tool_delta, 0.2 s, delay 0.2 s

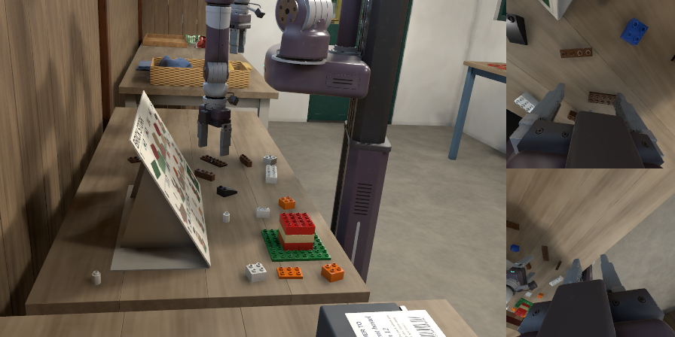R -42 202 1724, 0 100 0, 44 0 90, 37. L -88 452 1371, 1 100 -2, -68 2 73, 94. Base. Camera 525, 2 35 94, 100 -7 0

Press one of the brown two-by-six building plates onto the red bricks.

R500500500500500500500 L468536508499500494500 B500500500
